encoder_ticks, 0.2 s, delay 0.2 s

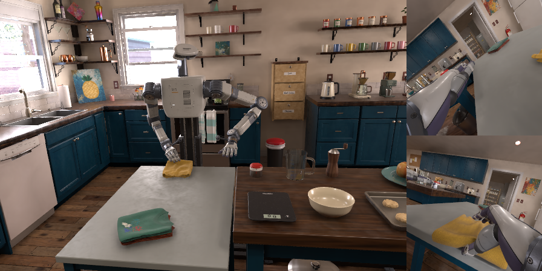R joints -46 13 -26 115 5 12 9, 262 -17 842, 50 54 -68, 78 6 62, 79, tips 15 1 126, 21 92 128, 4 99 125, -12 96 122, -28 97 106. L joints -50 59 -10 127 -64 -32 111, 338 298 870, 49 -10 -87, -87 6 -50, 29, tips 56 -104 74, 27 -143 97, 5 -154 102, -18 -145 97, -40 -123 85. Torso joints 784. Base. Camera 1918 366 1481, -96 -12 -27, -12 99 -4
1525,2199,1752,3355,2102,2183,2150,79,15,1,126,21,92,128,4,99,125,-12,96,122,-28,97,106,1478,2722,1929,3496,1316,1680,3312,29,56,-104,74,27,-143,97,5,-154,102,-18,-145,97,-40,-123,85,784,0,0,2048

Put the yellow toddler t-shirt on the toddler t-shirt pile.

1519,2199,1754,3383,2102,2160,2148,70,15,6,124,21,92,125,4,86,125,-12,88,122,-28,88,109,1478,2722,1930,3496,1315,1680,3312,29,56,-104,74,27,-143,97,5,-153,102,-18,-145,98,-40,-123,85,784,0,0,2048
